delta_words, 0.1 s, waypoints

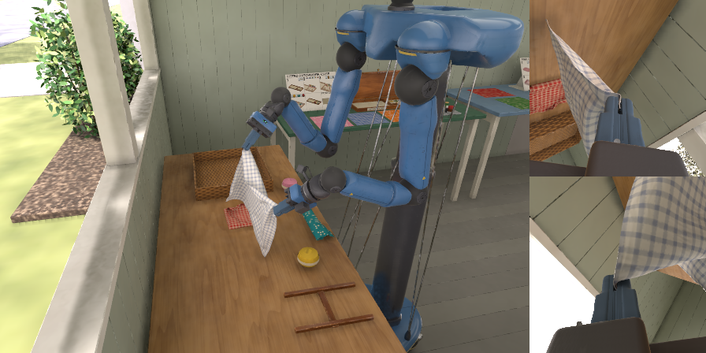R -75 522 1191, -57 64 -51, 76 65 -4, 2. L 33 663 988, -71 65 26, -70 -62 -37, 2. Base. Camera 929, -1 48 88, 100 2 0

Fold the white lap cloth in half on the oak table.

R right 6 down 12 away 5 tipnear 4 cw 1 tipright 2 open 1 L up 20 near 18 tipnear 6 ccw 2 tipleft 2 open 3 B500500500
